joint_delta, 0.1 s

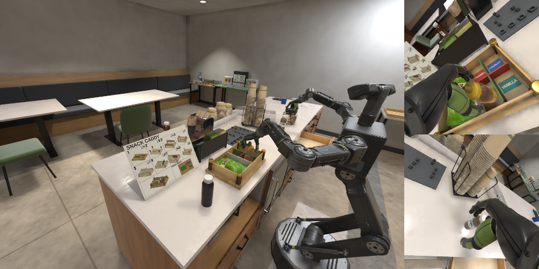R joints 108 75 -85 100 76 -82 38, 494 -429 445, 0 1 -100, 97 -25 0, 64, tips 15 8 125, 24 88 126, 7 87 125, -10 41 66, -22 40 60. L joints 92 65 -84 109 68 -74 49, 512 295 343, -5 -1 -100, -100 -4 5, 73, tips 15 -2 125, 24 -90 125, 7 -90 125, -10 -41 62, -21 -39 56. Torso joints 443. Base. Camera 112 1236 888, 60 -68 -43, -74 -67 4

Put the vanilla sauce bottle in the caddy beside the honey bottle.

R505480473400481525470474t501523497i499489499m500489498r500500497l500500497 L529494515491527468485498t500498500i500500500m500500500r500500502l500500502 B500500500
